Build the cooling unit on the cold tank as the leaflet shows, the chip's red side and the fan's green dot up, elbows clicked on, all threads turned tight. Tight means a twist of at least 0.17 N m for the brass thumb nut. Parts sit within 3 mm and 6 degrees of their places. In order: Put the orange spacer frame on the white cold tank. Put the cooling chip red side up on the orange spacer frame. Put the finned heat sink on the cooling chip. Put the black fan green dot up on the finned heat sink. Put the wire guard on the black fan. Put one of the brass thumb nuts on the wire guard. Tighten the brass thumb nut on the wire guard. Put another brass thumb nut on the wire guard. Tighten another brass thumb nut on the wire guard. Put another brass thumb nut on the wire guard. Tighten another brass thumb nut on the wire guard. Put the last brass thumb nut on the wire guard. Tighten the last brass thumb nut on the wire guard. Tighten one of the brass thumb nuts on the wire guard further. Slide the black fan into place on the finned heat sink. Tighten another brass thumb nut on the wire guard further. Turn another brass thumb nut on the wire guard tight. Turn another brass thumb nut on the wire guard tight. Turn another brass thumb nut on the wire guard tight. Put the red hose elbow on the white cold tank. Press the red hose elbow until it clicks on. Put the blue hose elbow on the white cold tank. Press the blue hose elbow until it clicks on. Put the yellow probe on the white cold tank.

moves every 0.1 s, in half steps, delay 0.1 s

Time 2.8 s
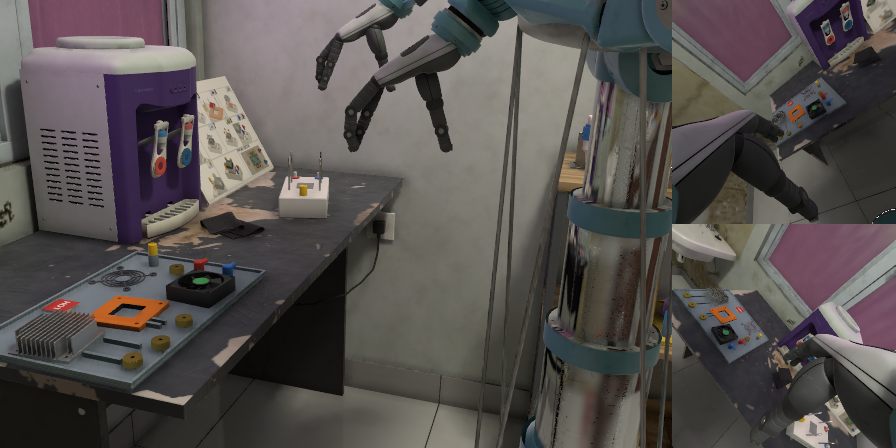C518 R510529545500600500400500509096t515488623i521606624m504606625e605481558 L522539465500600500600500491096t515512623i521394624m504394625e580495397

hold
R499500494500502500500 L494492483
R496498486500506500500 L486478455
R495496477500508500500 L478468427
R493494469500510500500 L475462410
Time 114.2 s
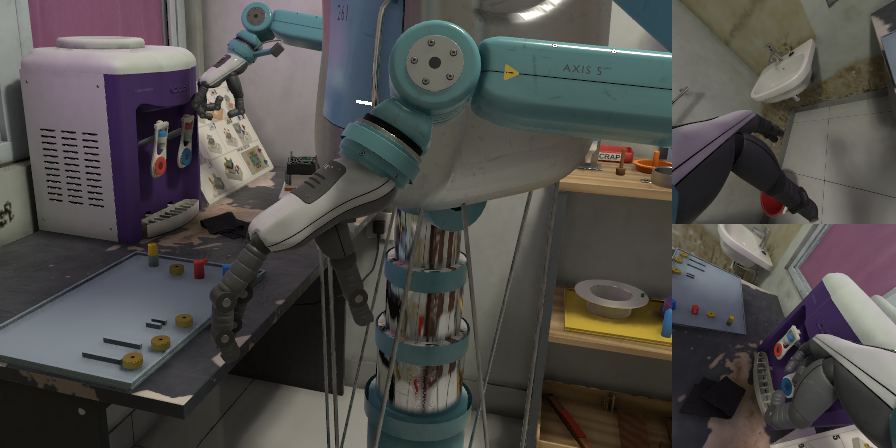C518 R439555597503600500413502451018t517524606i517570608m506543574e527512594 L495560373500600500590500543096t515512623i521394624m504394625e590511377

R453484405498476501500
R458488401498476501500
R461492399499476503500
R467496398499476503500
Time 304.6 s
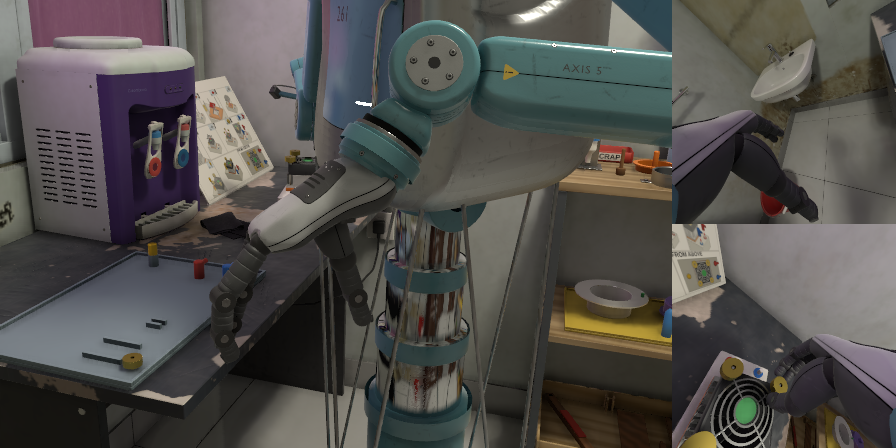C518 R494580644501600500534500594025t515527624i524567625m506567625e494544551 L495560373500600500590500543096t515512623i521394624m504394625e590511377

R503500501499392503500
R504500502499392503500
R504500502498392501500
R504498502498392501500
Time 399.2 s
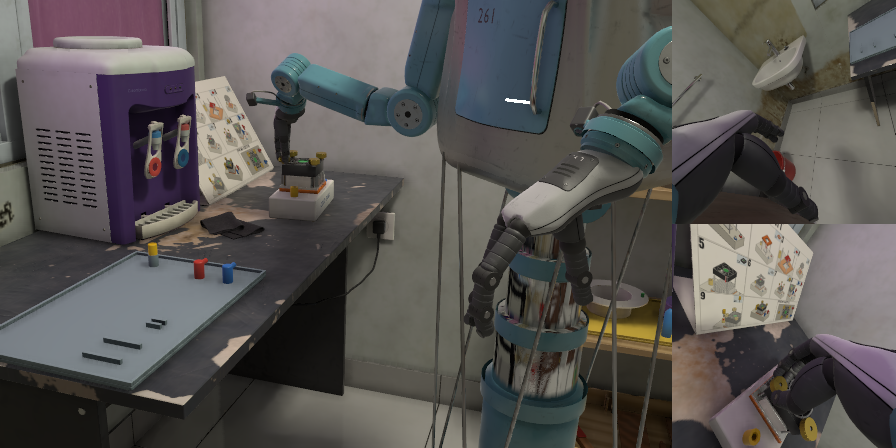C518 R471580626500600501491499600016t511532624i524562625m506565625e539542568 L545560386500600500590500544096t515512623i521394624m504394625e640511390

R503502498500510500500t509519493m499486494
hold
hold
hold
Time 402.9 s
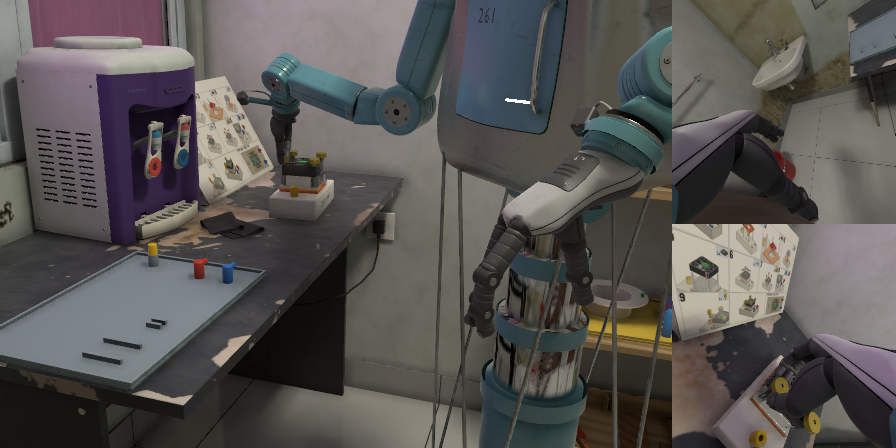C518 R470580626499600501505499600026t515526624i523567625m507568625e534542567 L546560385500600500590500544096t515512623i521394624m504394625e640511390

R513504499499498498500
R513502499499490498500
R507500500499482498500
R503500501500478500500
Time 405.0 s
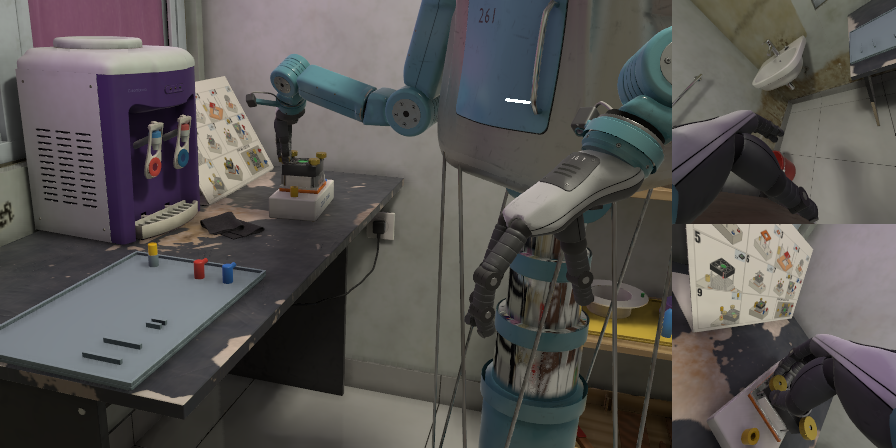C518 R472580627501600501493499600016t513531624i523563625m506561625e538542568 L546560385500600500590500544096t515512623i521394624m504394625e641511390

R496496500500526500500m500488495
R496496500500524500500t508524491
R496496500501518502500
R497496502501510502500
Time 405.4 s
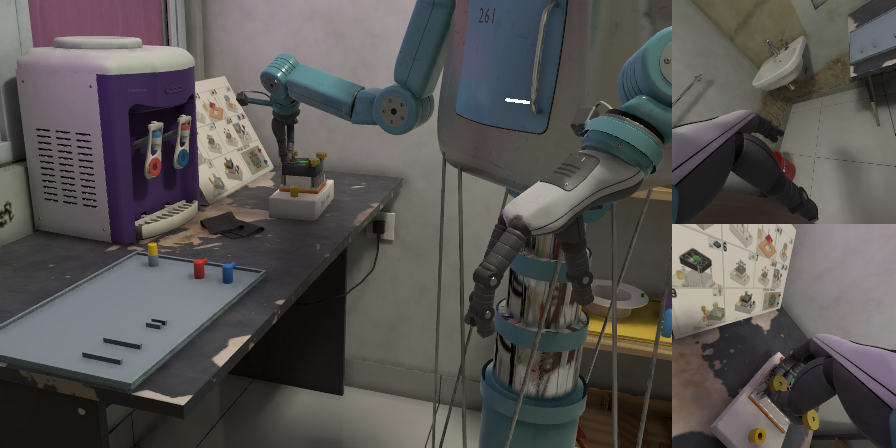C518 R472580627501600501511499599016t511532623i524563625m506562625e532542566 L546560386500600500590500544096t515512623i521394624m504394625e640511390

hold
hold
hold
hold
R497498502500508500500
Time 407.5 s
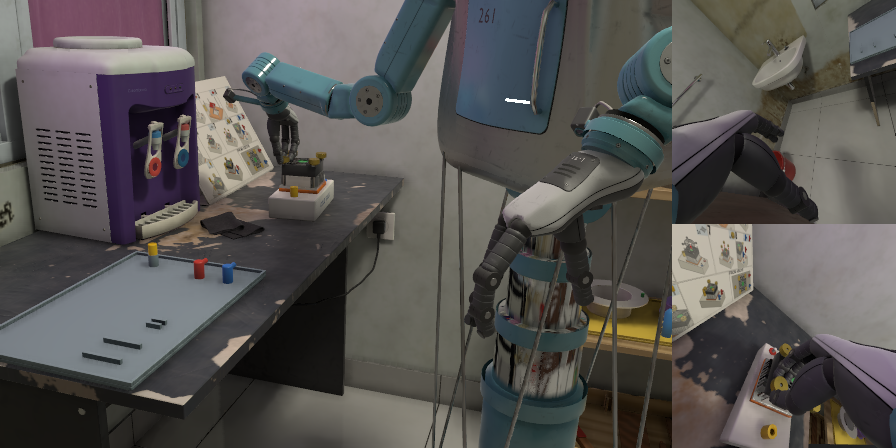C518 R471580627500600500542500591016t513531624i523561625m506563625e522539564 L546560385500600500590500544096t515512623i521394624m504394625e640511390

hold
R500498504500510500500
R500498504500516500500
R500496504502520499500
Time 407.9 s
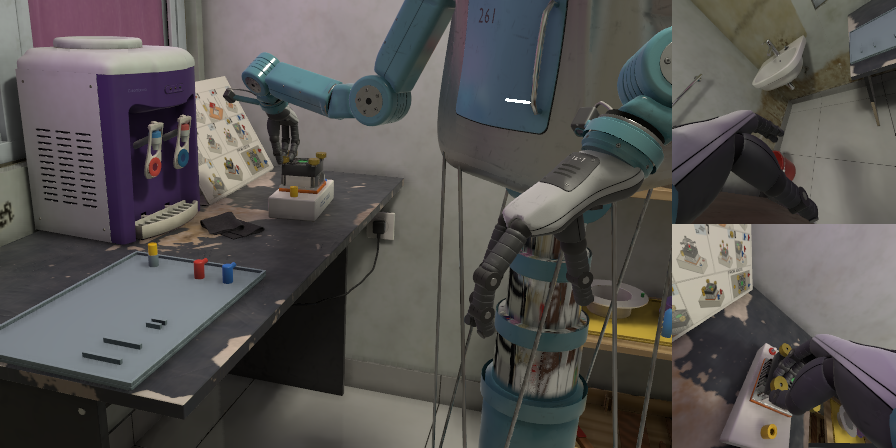C518 R471580627500600500545500590016t514531624i523561625m506563625e521538564 L546560385500600500590500544096t515512623i521394624m504394625e640511390

R500496504503522501500
R500498504501524502500
R500498504500524500500
R500498504502516499500
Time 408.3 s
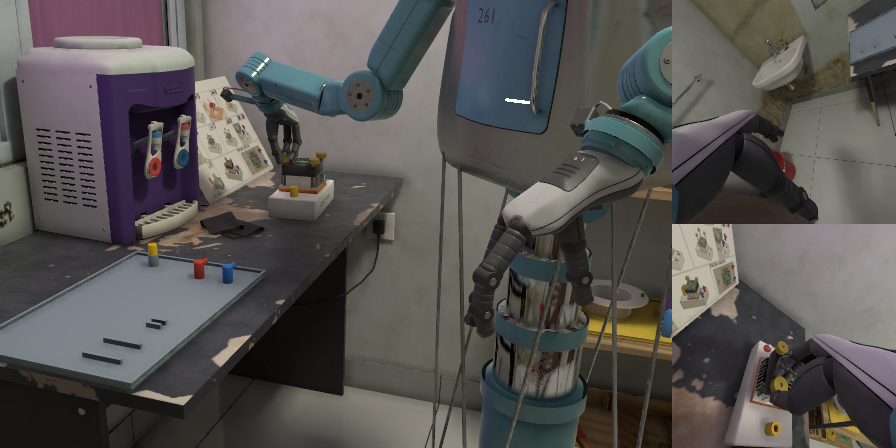C518 R471580627500600500557500582016t514531624i523561625m506563625e517536564 L545560385500600500590500544096t515512623i521394624m504394625e640511390

Rt504524491i499494498m499484493
R503498498500502500500t497520492i499495498m499483492
Rt493513495i500495498m499487495
Ri499493498m500490496
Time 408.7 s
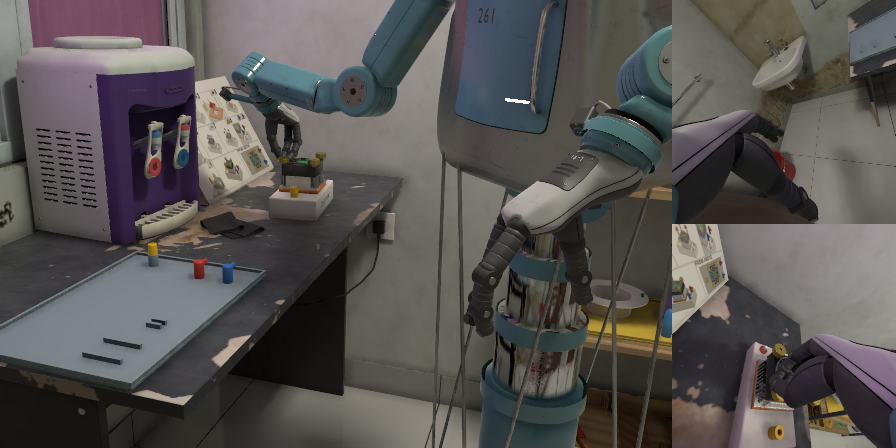C518 R471580628500600501562499578000t525547619i522557623m506557623e515535565 L545560386500600500590500544096t515512623i521394624m504394625e640511390

Rt494508497
Rt494507498i499493498m500493497
Rt494504499i500494498m500494498
R500498496t493501500i500495499m499495499
R500492496t493497501i500497499m500498499
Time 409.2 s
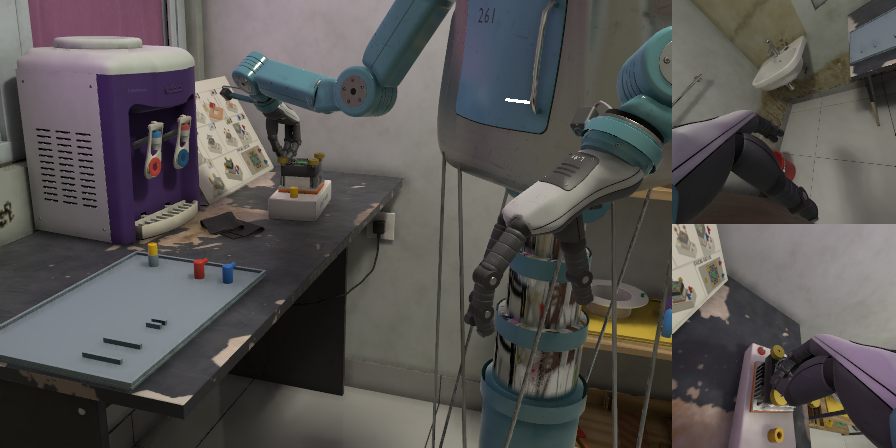C518 R471580628500600501563499578000t524548619i523557624m506554623e515535565 L546560386500600500590500544096t515512623i521394624m504394625e640511390

R500486496t492490503i500501500m500503500
R500480496497500499500t492486504i501504501m500507501
R502480496t492486504m500508502
R502484499m500505502
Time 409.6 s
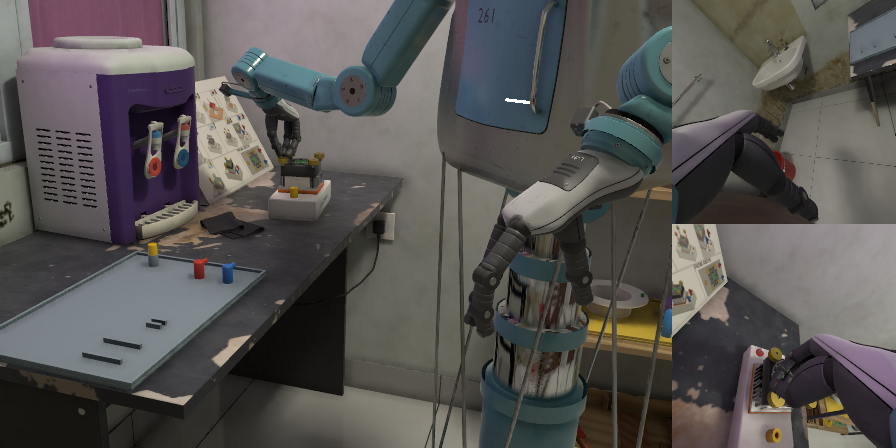C518 R471577628500600500563500578001t519541622i523558624m506557624e514535565 L546560386500600500590500544096t515512623i521394624m504394625e641511390

R500486500t499496501m500502501
Ri500501500
hold
Rt500501500
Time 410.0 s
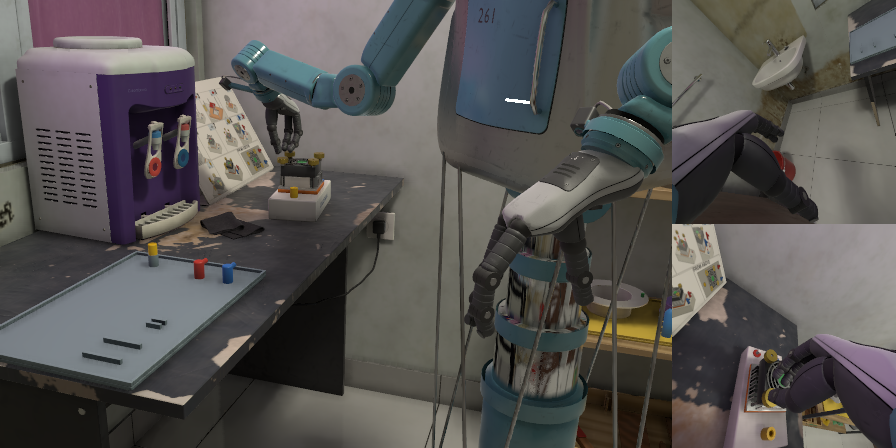C518 R471574627500600500563500578015t515531624i524561625m506562626e514535565 L546560385500600500590500544096t515512623i521394624m504394625e641511390

hold
Rt500498500i500503500m500503500
Rt500492500i500508500m500508500
hold
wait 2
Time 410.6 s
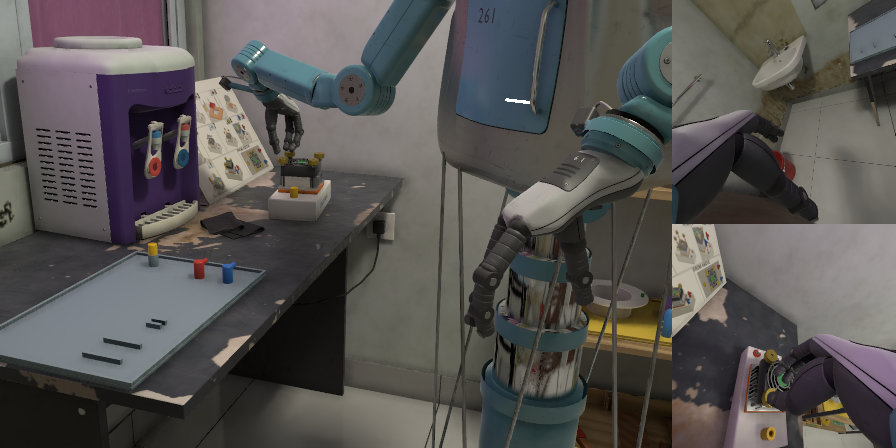C518 R471574627500600500563500578026t515526625i524568625m506568626e514535565 L546560385500600500590500544096t515512623i521394624m504394625e640511390

hold
hold
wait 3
R501500497500488500500
R501500494500474500500e531516500
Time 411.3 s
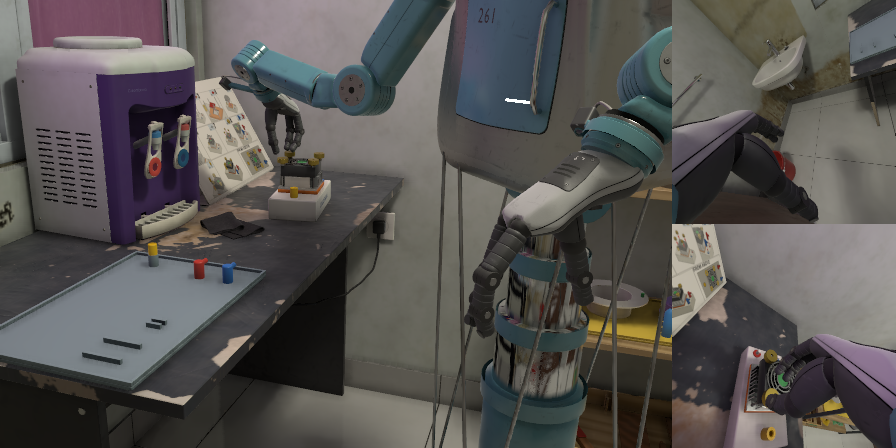C518 R471574627500600500562500579030t515524624i524569625m506570626e514535565 L545560385500600500590500544096t515512623i521394624m504394625e640511390

R500502493500470500500
R500502493500470500500
R500502493500470500500
R500502493500470500500
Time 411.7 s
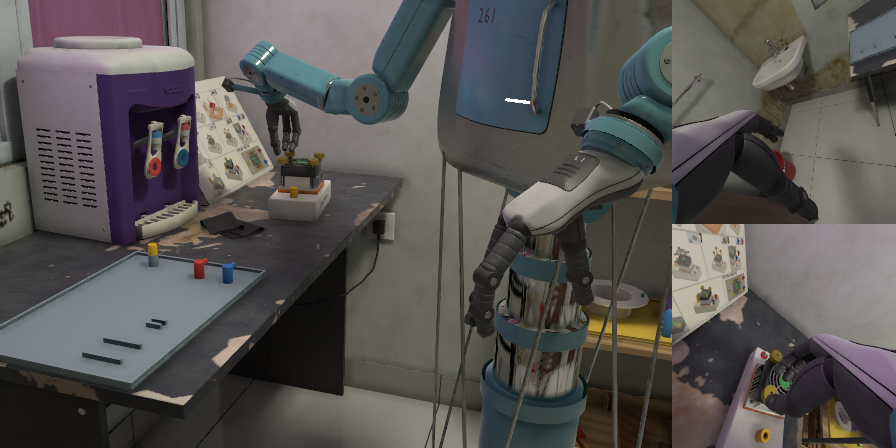C518 R471574626501600500543500590030t515524624i524569625m506570626e520538565 L546560385500600500590500544096t515512623i521394624m504394625e640511390

R500502493500468500500
R500502493499470503500
R500506496498482501500
R500512500
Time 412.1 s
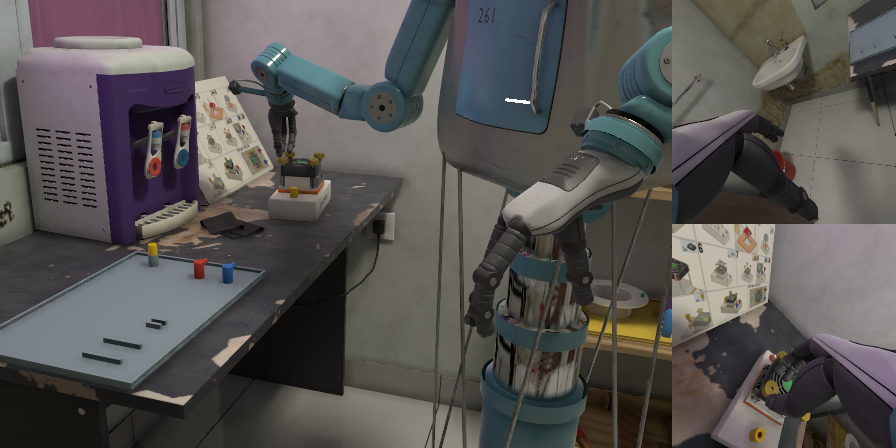C518 R471575625500600500523500597030t515524624i524569625m506570626e527541564 L546560385500600500590500544096t515512623i521394624m504394625e640511390

R500516500
R500516500
R500514500
R500514500
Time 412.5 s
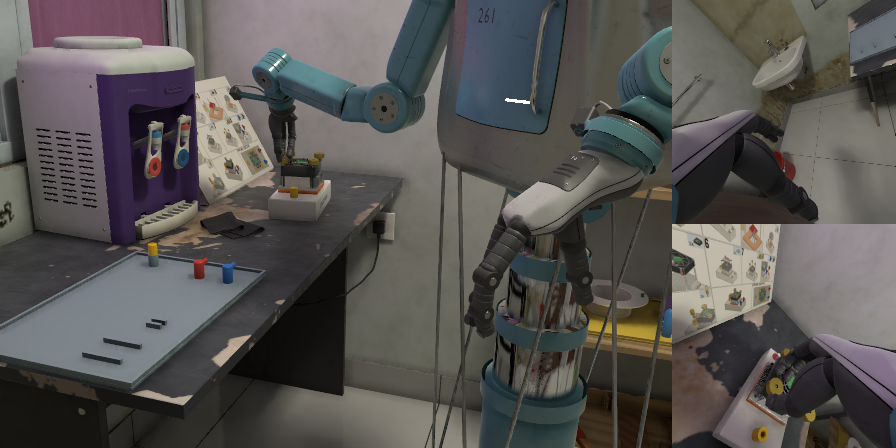C518 R471578625500600500522500598030t515524624i524569625m506570626e528541564 L546560385500600500590500544096t515512623i521394624m504394625e640511390

hold
hold
R500500500
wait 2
Rt500506500i500495500m500494500
Ri500490500
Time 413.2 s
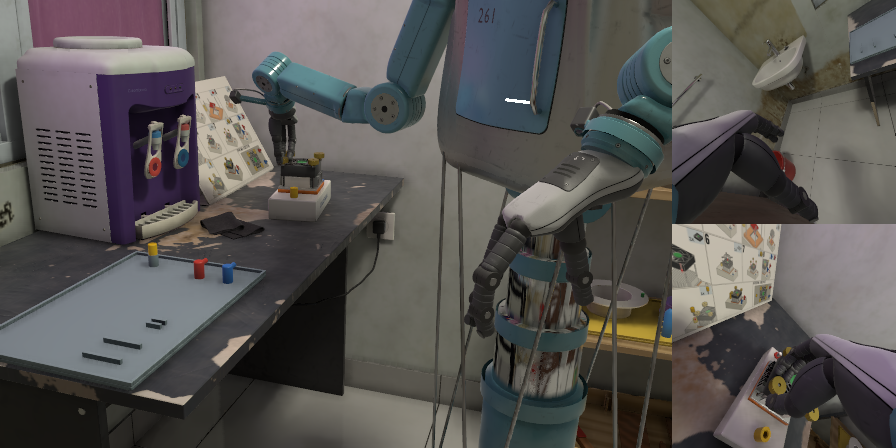C518 R471580625500600500522500598030t515524624i524569625m506570626e529541564 L546560385500600500590500544096t515512623i521394624m504394625e640511390

Ri500495500m500494500
Rt500505500i500495500m500494500
Rt500503499i499499499m500498499
Rt501508498i499496499m500497498
Rt501511496i499496498m500496497
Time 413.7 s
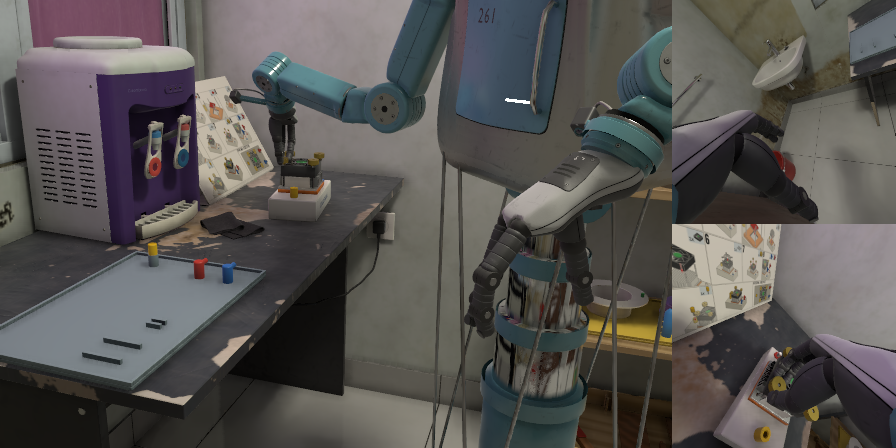C518 R471579625500600500522500598019t515529625i524563625m506563626e529541564 L546560385500600500590500544096t515512623i521394624m504394625e640511390

hold
Rt501511497i499494498m500495498
Ri499494499
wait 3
Rt501514496i499493498m500494498
R500500500500502500500t502522492i498489496m499490496
R500500500500508500500t502526490i498487495m499488495
R500500500500516500500t502526490m499488495
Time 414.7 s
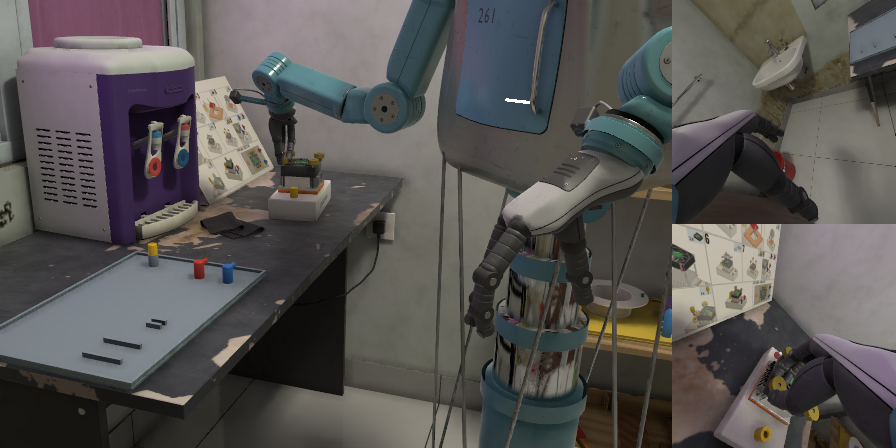C518 R471580624500600500522500597017t515530624i524562625m506562625e528541564 L546560385500600500590500544096t515512623i521394624m504394625e640511390

R501500502500520500500t503526490
R501500502500520500500
R500500500500514500500
Rt506530488i497487495m500486494
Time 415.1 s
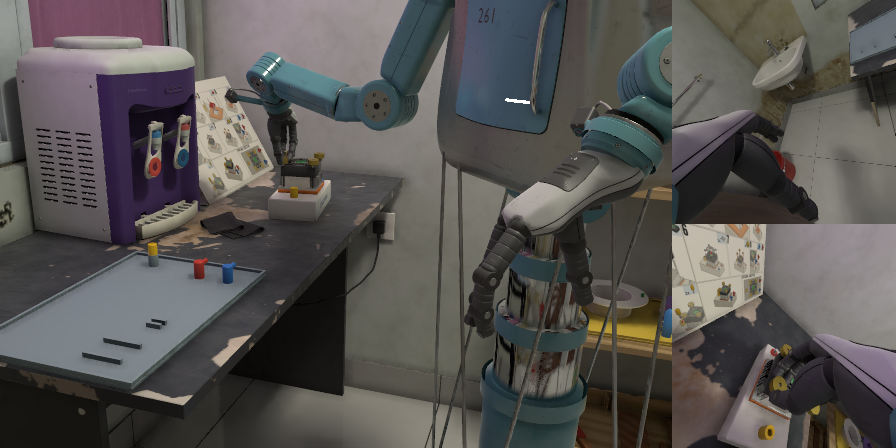C518 R471580625500600500535500594015t513531624i525561625m506562625e524540563 L545560385500600500590500544096t515512623i521394624m504394625e640511390

Rt507533486i497485495m500484493
Rt508536483i496483494m499482492
Ri496483493
Rt508535484i496484493m499483492
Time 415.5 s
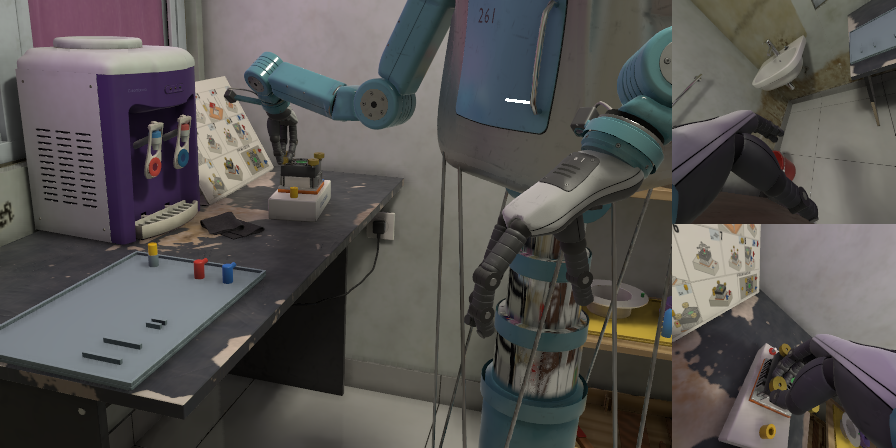C518 R471580624500600500537500593015t513531624i524561625m506562625e524540563 L546560385500600500590500544096t515512623i521394624m504394625e640511390

Rt508533485m500484492
Rt508532486i498485494m500485493
R501502502500502500500t507529488i498487495m499486494
R501502502500508500500t507528489m499487494
R500502500500516500500t507527489i497488495
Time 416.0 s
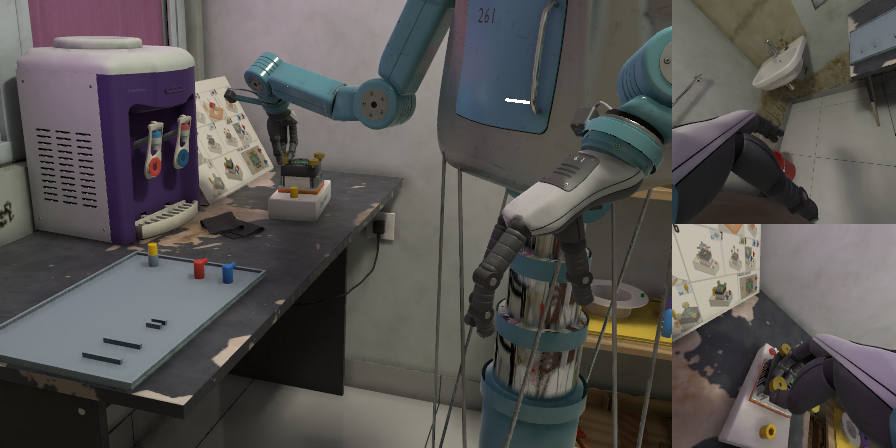C518 R471580625500600500537500593015t513531624i525560625m506562625e524540563 L546560385500600500590500544096t515512623i521394624m504394625e640511390

R500502500500518500500t507526490i497489496m499488495
R501502502500518500500t508526490
R501502502500512500500t509527489m500487494
hold
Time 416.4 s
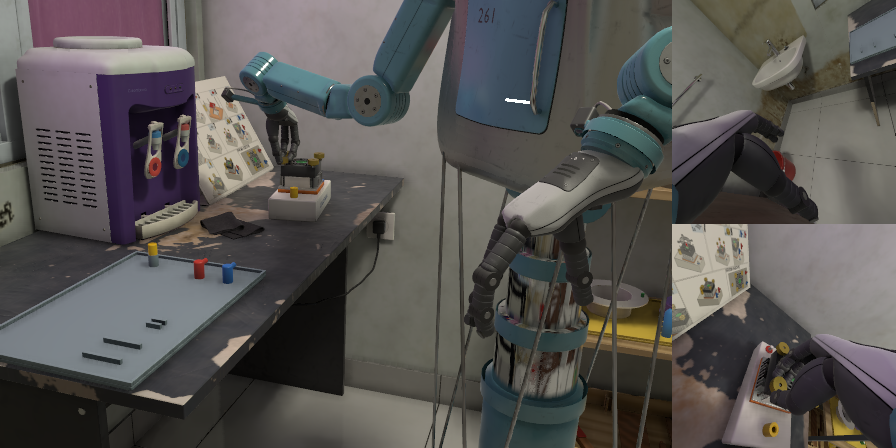C518 R471580625500600500547500588015t512531624i524560625m505563625e520538563 L545560385500600500590500544096t515512623i521394624m504394625e640511390

hold
Rt510529488i497487495m499486493
hold
Rt511530487m499485493
Rt511531487i497486495
Rt512532486i497485494
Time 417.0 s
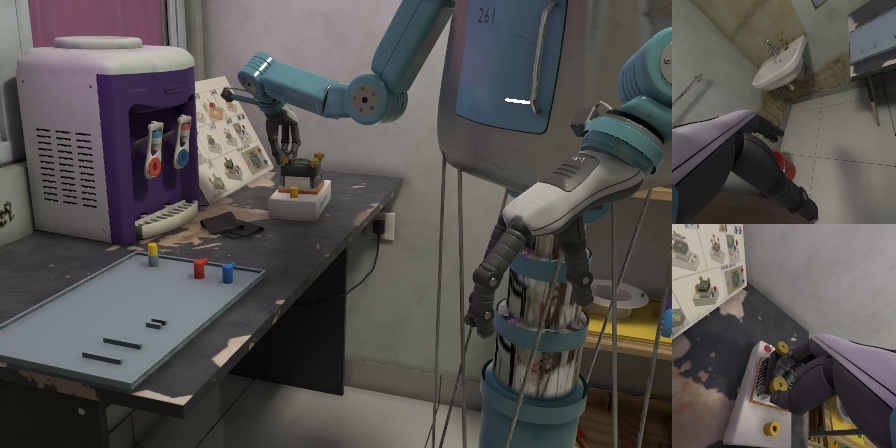C518 R471580625500600500549500587015t512531624i525560625m505562625e520538563 L546560385500600500590500544096t515512623i521394624m504394625e640511390

R501502502500502500500m501485493
R501502502500510500500i496485494
R499502503500518500500
R498502501500522500500
R498502501500520500500t512531487i496486494m499487494
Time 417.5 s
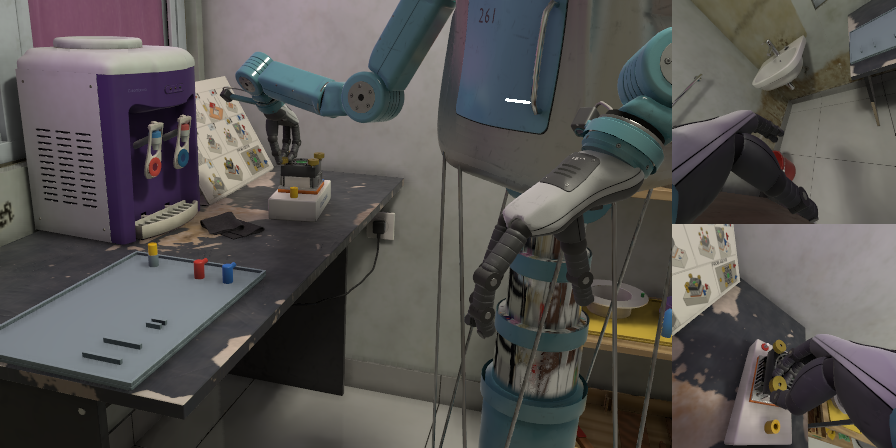C518 R471580625500600500556500583015t512531624i525561625m507562625e518537563 L546560385500600500590500544096t515512623i521394624m504394625e640511390

R498502501500514500500
Rt513529488m499488495
hold
Rt513531487i497483494m499488495
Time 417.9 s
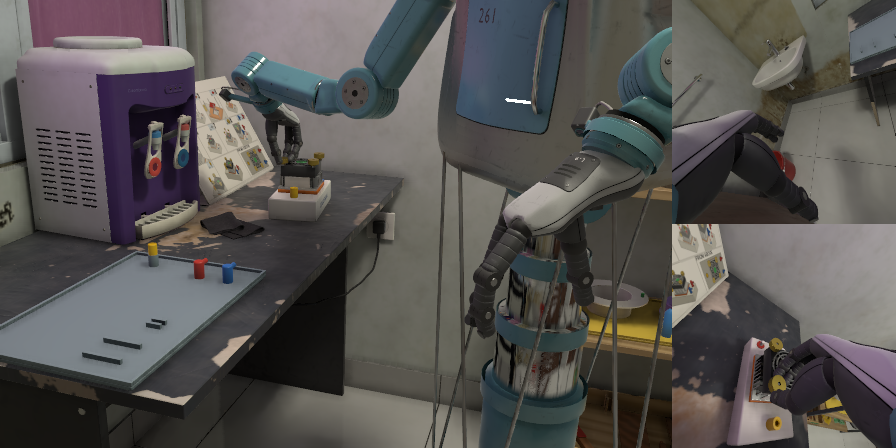C518 R471580624500600500563500578015t512532624i524562625m506561624e515536563 L546560385500600500590500544096t515512623i521394624m504394625e641511390

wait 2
R498502501500500500500
hold
Rt514531487i497482493
hold
Rt509519493i498489496m500493497
R496502505t501503499i499498499m500499499
R496502505501498502500t499499500i499501500m500501500
Rt500499500i500502500m500502500
R497502502500496500500t501499500i500503500m500502500
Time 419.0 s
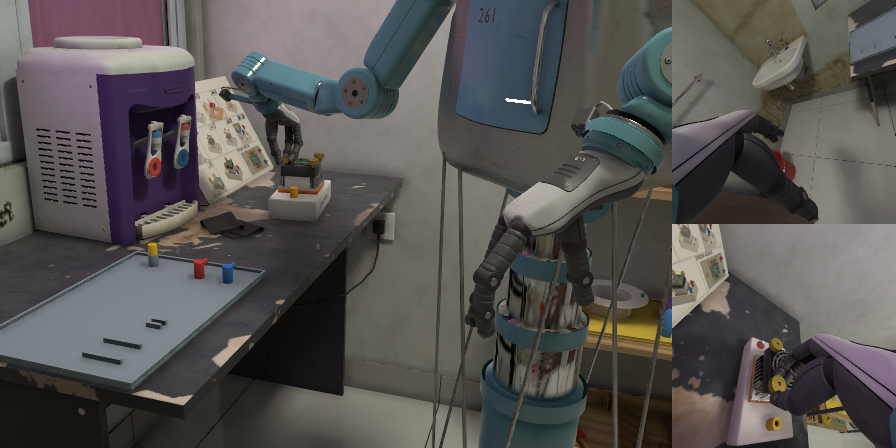C518 R471580624500600500562500578017t511530624i524563625m506561624e515536563 L546560385500600500590500544096t515512623i521394624m504394625e640511390

R497502502500490500500t501499500i500503500m500502500
R498500501500484500500t502497500i500504500m500504500
R498500501500476500500t502497500
R498500501500468500500
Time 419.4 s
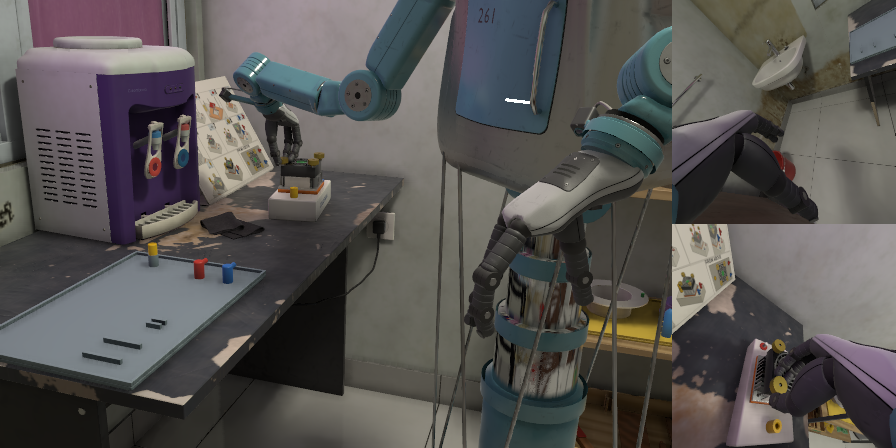C518 R471580625500600500557500582023t512527624i524566625m506564625e517537563 L545560385500600500590500544096t515512623i521394624m504394625e640511390

R500500500500466500500i500499500
R500498500500466500500t501500500i500499500
R500500500500466500500
R500500500501472502500t501501500
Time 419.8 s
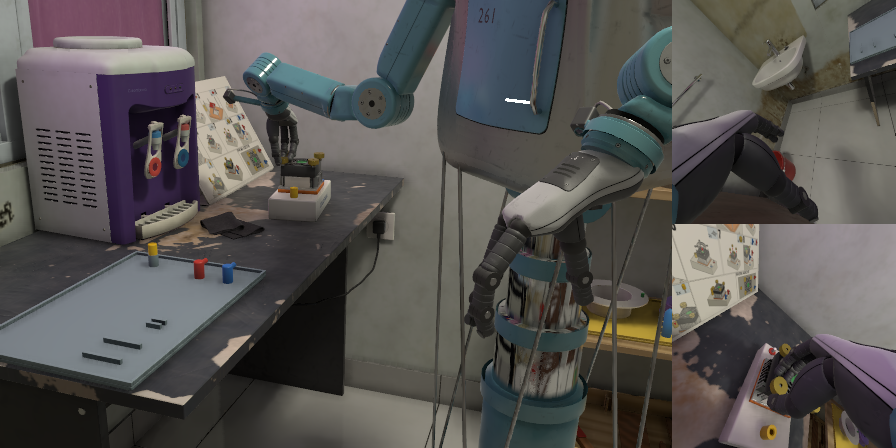C518 R471580625501600500535500594027t513525624i524567625m506567625e524540563 L546560385500600500590500544096t515512623i521394624m504394625e640511390

R500500500501486502500
R500500500500496500500t501501500
hold
hold
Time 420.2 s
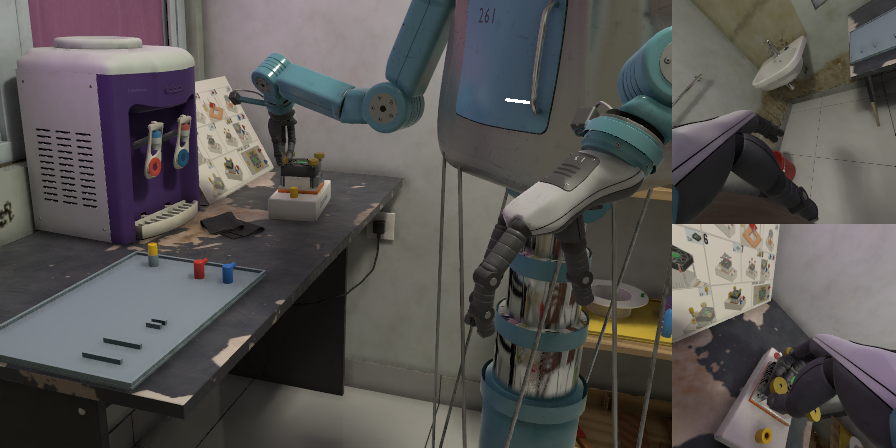C518 R471580625500600500523500597026t514526624i524567625m506567625e528541563 L546560385500600500590500544096t515512623i521394624m504394625e640511390

Rt501503500i500496500m500497500
Rt500509500i500495500
Rm500496500
Rt500498500i500495500m500496500
R500500500500502500500i500495500m500501501
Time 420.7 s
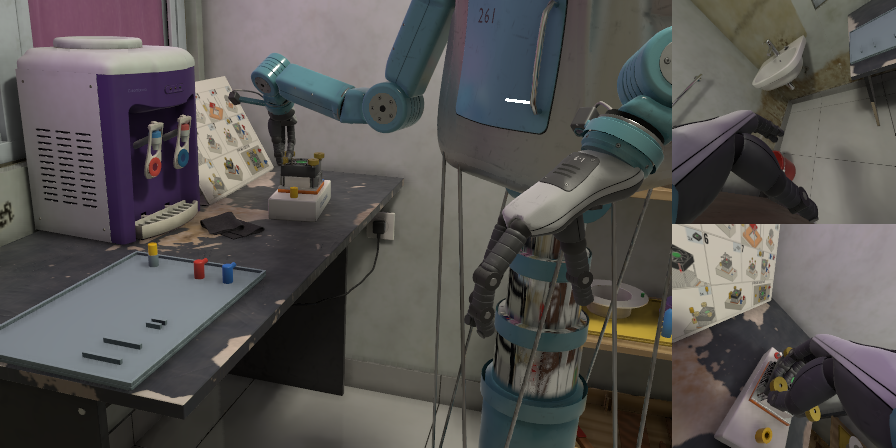C518 R471580625500600500523500597019t515529625i524563625m506564625e528541563 L546560385500600500590500544096t515512623i521394624m504394625e641511390

Rt501510498i499497499m500497499
R500502500498508501500t503528491i498490496m500490495
R500500500500516500500t504535487i497486494m499486493
R501500502500522500500t504532487
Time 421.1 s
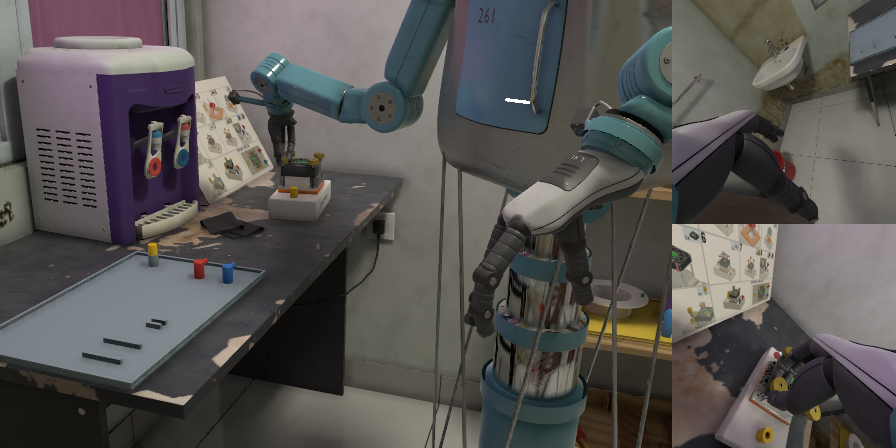C518 R471580625500600500526500597017t515530624i524561625m506563625e527541563 L546560386500600500590500544096t515512623i521394624m504394625e640511390

R499500503500522500500i497485494m499486494
R501500502500522500500t506533486i497484494m500485494
R501500502500522500500t507536483i497483493m500483492
R501500502500524500500t509540480i497481492m500481491
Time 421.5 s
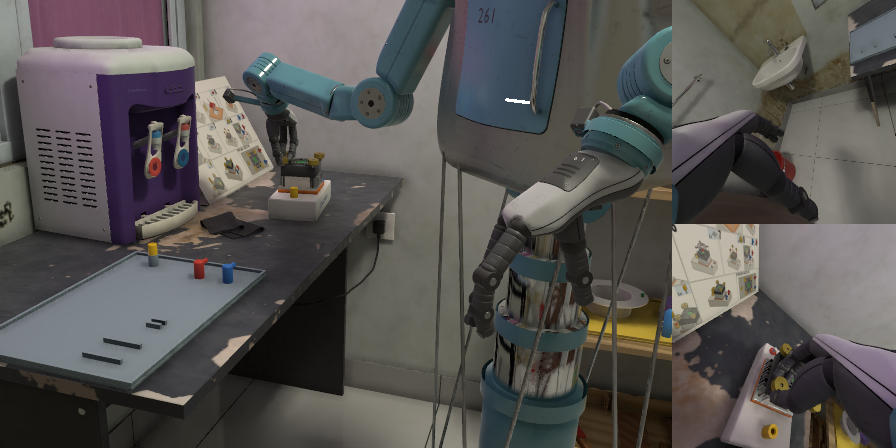C518 R470580625500600500540500591015t512532624i524560625m505563625e522539562 L545560385500600500590500544096t515512623i521394624m504394625e641511390

R503500501500522500500t510542478m500480490
R503500501500514500500t512542478
hold
hold
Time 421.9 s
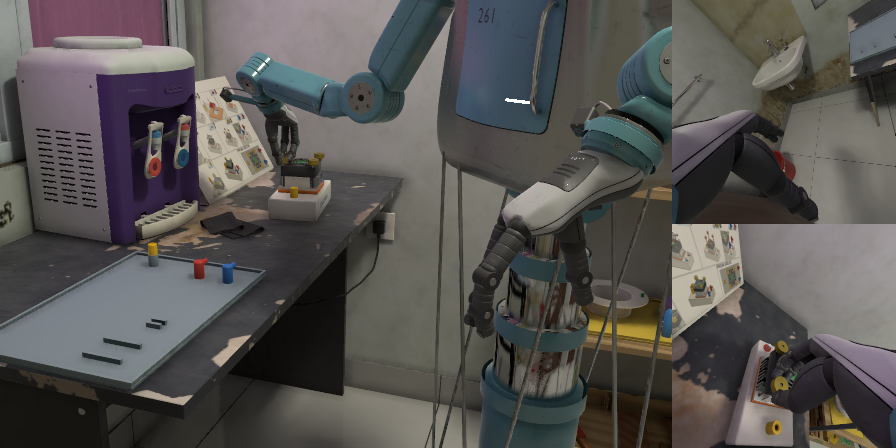C518 R470580625499600500553500585014t510532624i526558624m509564625e518537562 L545560385500600500590500544096t515512623i521394624m504394625e640511390

Rt512541479
Rt513539480i495484493
hold
Rt513538482i495485494m495481491
Rt513537482
R501500502500502500500
R501500502500508500500t514538481i496484493m500482491
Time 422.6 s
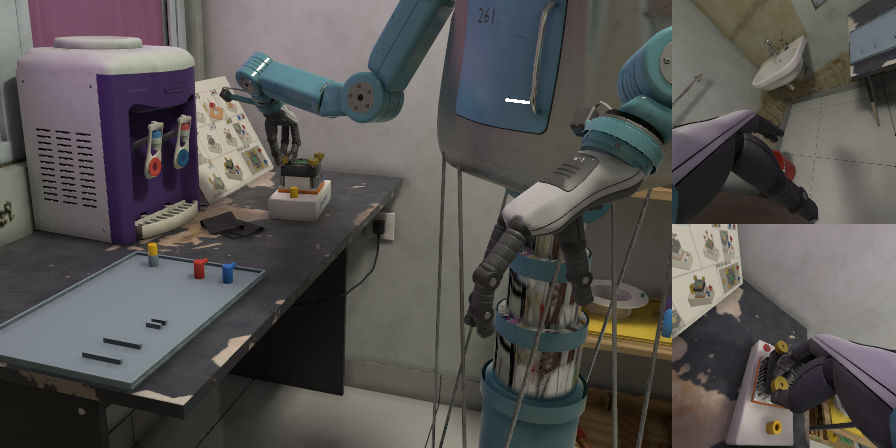C518 R470580625500600500553501585014t511532624i525559625m504563625e518537562 L545560385500600500590500544096t515512623i521394624m504394625e641511390

R501500502502514499500t514539480i496482492m502484492
R501500502502518499500
R501500502500516500500
R503500501500510500500t506538480m501482491
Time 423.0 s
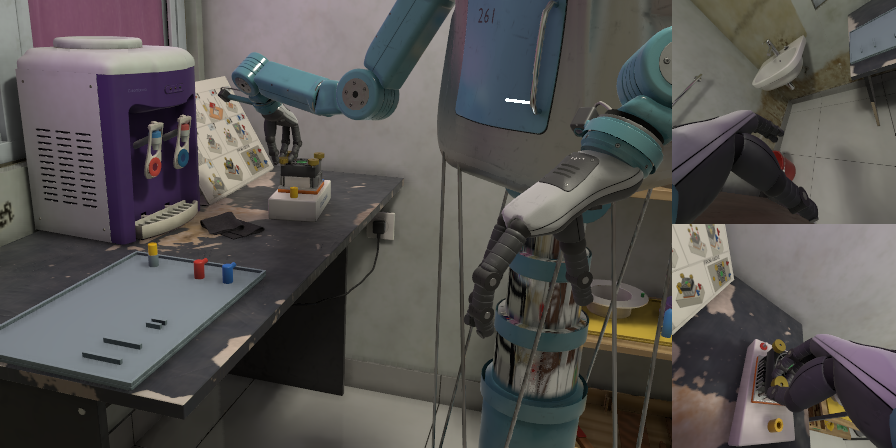C518 R470580625500600501561500580009t523536623i525558624m504563625e516536562 L545560385500600500590500544096t515512623i521394624m504394625e640511390

R502500496497504499500t494527485i496486494m500481492
Rt494519489m500489495
Rt494516491i497485494m500492496
Rt494513494i498485495m501494498
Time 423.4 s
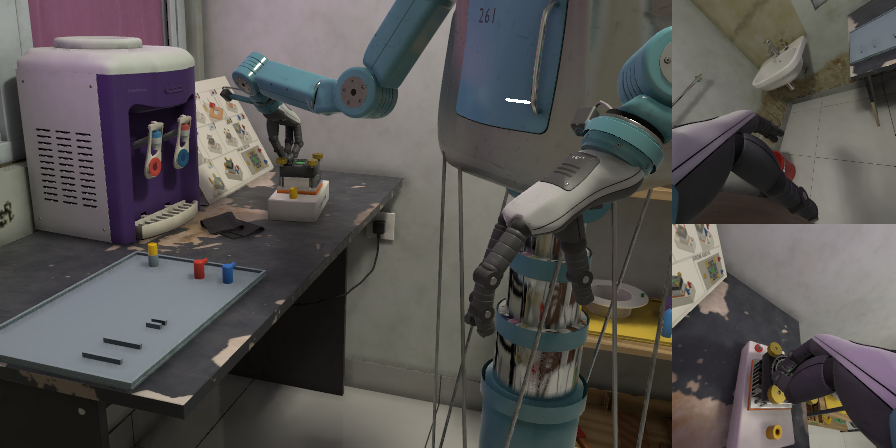C518 R472580626500600500563500578000t525553617i523558624m505552621e515536563 L546560386500600500590500544096t515512623i521394624m504394625e640511390

Rt493507498i499488496m500496499
Rt492501501i499490497m500499500
Rt492497502i499491498m501500501
Rt492496502i499492498m501501501
R493494493t492493503i499493498m501501501
R493488493t492487504i499497498m500503501
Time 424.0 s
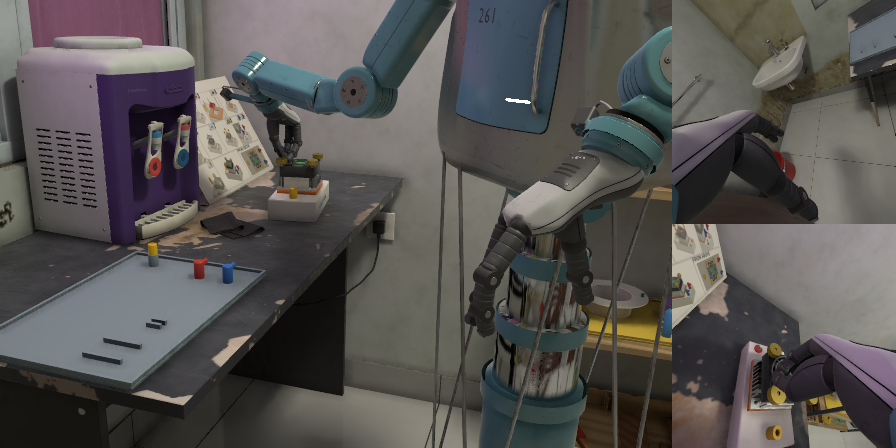C518 R471580626500600500563500577000t524552619i524560626m506554623e515536563 L546560386500600500590500544096t515512623i521394624m504394625e640511390

R496482493t492484505i500500499m500505502
R500480496t493486504
R500484496t495487503
R499486498t498494501
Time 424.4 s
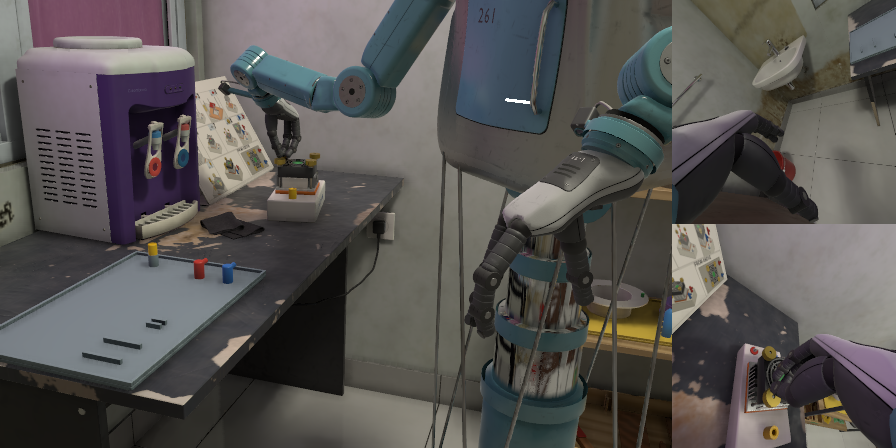C518 R471576625500600500563500578004t517539624i524559625m506558625e514535562 L546560385500600500590500544096t515512623i521394624m504394625e641511390

Rt499499500
Rt500501500
hold
hold
Rt500495500i500506500m500506500
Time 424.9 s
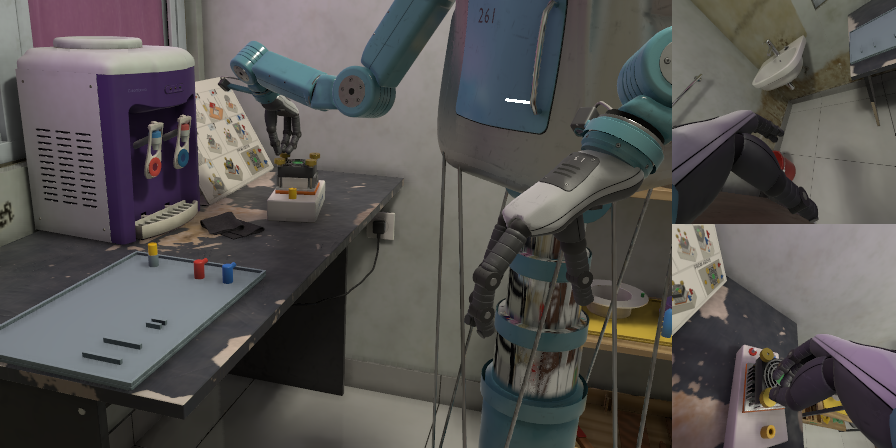C518 R471575625500600500563500578009t515534624i524559625m506559625e514535562 L546560385500600500590500544096t515512623i521394624m504394625e640511390

Rt500489500i500511500m500511500
hold
hold
hold
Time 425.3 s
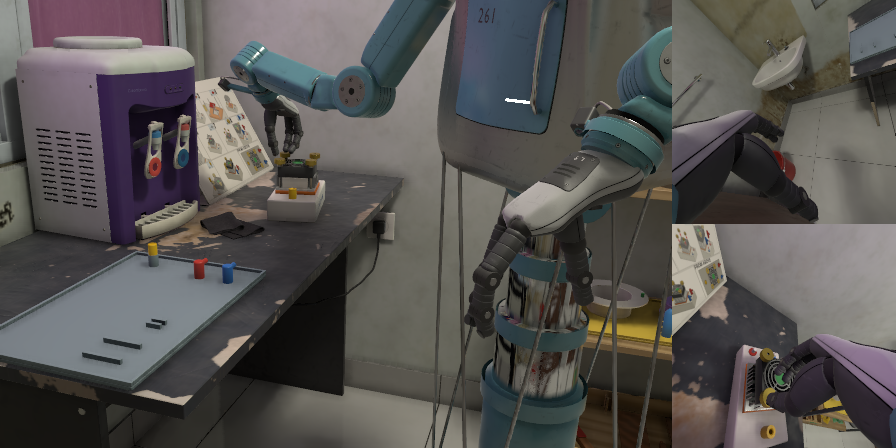C518 R471575625500600500563500578028t515525624i524569625m506569625e514535562 L546560385500600500590500544096t515512623i521394624m504394625e640511390

hold
hold
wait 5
R500490500500470500500
R501480502500440500500e560528505
